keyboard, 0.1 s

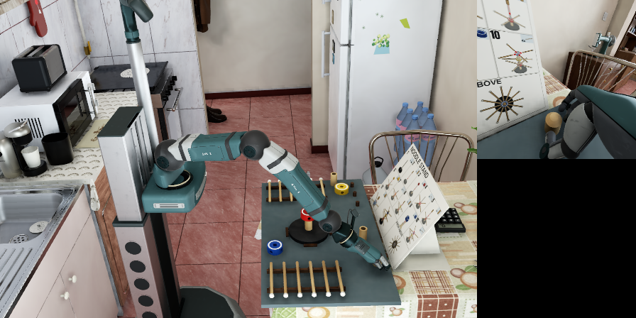R 390 1167 1262, 44 85 28, 54 0 -84, 28, tips 17 17 106, 16 76 108, 6 43 73. Base. Camera 1192, -4 50 87, 100 8 0

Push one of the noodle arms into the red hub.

> a2 r1 s2 x1
